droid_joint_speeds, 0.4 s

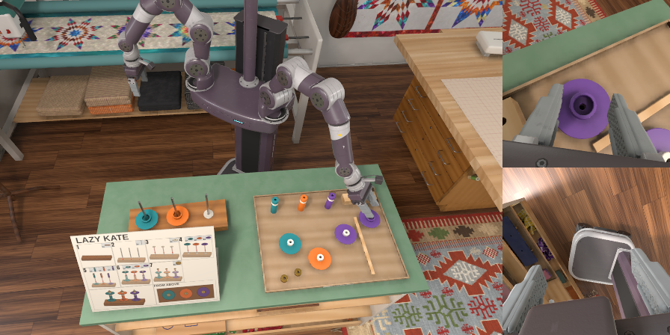R joints 58 -11 38 114 0 40 10, 204 -418 1031, 0 0 -100, -93 -38 0, 94. L joints 68 28 44 81 -140 21 -24, 212 705 927, 3 70 -71, 100 -4 1, 50. Torso joints 734. Base. Camera 993 588 2021, -53 -28 -80, -50 87 2

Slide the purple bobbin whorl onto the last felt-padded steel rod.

[0.00, 0.00, 0.00, 0.00, 0.00, 0.00, 0.00, 0.00, 0.02, 0.22, 0.03, -0.22, -0.08, 0.02, 0.07, 0.47, 0.000, 0.000, 0.000, 0.000]
